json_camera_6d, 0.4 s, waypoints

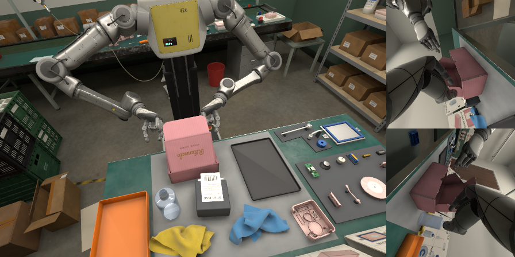R -169 44 796, 9 91 -41, 98 -16 -14, 19, tips 14 25 134, 16 74 135, 7 46 75, -11 45 67. L 84 10 829, 15 93 -34, 99 -12 11, 7, tips 16 -34 134, 17 -67 136, 7 -47 75, -11 -43 68. Base. Camera 733, -9 -69 -72
{"right": {"position": [-0.169, 0.044, 0.796], "rotation": [0.195, 0.384, 0.903, 0.977, -0.157, -0.144], "gripper": 0.019, "thumb": [0.014, 0.025, 0.134], "index": [0.016, 0.074, 0.135], "middle": [0.007, 0.046, 0.075], "ring": [-0.011, 0.045, 0.067]}, "left": {"position": [0.084, 0.010, 0.829], "rotation": [-0.059, 0.354, 0.933, 0.987, -0.121, 0.108], "gripper": 0.007, "thumb": [0.016, -0.034, 0.134], "index": [0.017, -0.067, 0.136], "middle": [0.007, -0.047, 0.075], "ring": [-0.011, -0.043, 0.068]}, "base": [0.000, 0.000, 0.000]}

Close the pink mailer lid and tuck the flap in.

{"right": {"position": [-0.191, 0.039, 0.755], "rotation": [0.401, 0.249, 0.882, 0.915, -0.069, -0.396], "gripper": 0.045, "thumb": [0.011, 0.007, 0.134], "index": [0.016, 0.093, 0.135], "middle": [0.006, 0.047, 0.080], "ring": [-0.011, 0.043, 0.071]}, "left": {"position": [0.115, 0.028, 0.795], "rotation": [-0.176, 0.117, 0.977, 0.983, -0.030, 0.181], "gripper": 0.007, "thumb": [0.016, -0.034, 0.134], "index": [0.016, -0.068, 0.135], "middle": [0.006, -0.047, 0.078], "ring": [-0.011, -0.043, 0.070]}, "base": [0.000, 0.000, 0.000]}
